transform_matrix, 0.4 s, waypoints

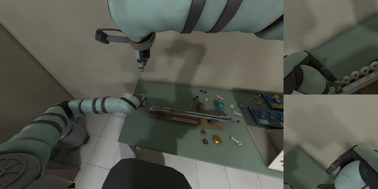R 459 77 336, 0 0 -100, 100 -9 0, 13, tips 13 21 105, 13 58 105, 5 36 62. L 459 67 72, 6 -30 -95, -99 -13 -2, 0, tips 13 -34 105, 14 -45 105, 6 -38 53. Base. Head 11 41. Camera 165 18 539, 61 15 -78, 20 -98 -3
right matrix: 0.093 0.996 0.003 0.459 0.996 -0.093 0.003 0.077 0.004 0.002 -1.000 0.336; gripper: 0.013; thumb: 0.013 0.021 0.105; index: 0.013 0.058 0.105; middle: 0.005 0.036 0.062
left matrix: 0.118 -0.991 0.058 0.459 -0.946 -0.131 -0.298 0.067 0.303 -0.020 -0.953 0.072; gripper: 0.000; thumb: 0.013 -0.034 0.105; index: 0.014 -0.045 0.105; middle: 0.006 -0.038 0.053
base: 0.000 0.000 0.000
head: 0.199 0.720

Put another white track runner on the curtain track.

right matrix: 0.093 0.996 0.003 0.459 0.996 -0.093 0.003 0.077 0.003 0.003 -1.000 0.336; index: 0.013 0.057 0.105; middle: 0.005 0.037 0.062
left matrix: 0.118 -0.991 0.059 0.458 -0.928 -0.131 -0.349 0.061 0.354 -0.013 -0.935 0.072; thumb: 0.014 -0.042 0.102; index: 0.015 -0.037 0.102
head: 0.184 0.722
